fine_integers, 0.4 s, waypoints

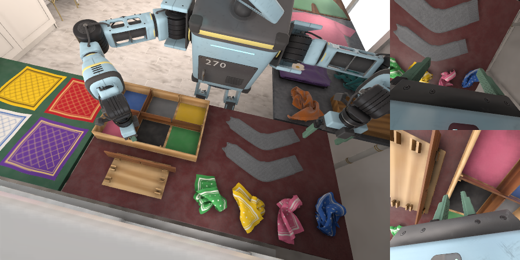R 475 -327 110, -4 3 -100, -80 -60 1, 28. L 374 396 260, -1 1 -100, -1 100 1, 110. Base. Camera 785 -43 793, -51 -4 -86, -22 97 9
47504,-32733,10969,-27998,14081,685,2816,37368,39619,26038,206,-31354,-153,11000,0,0,0

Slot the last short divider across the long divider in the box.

53848,-30913,10994,-23938,20277,227,2816,37377,39634,26024,206,-31352,-146,11000,5,0,0
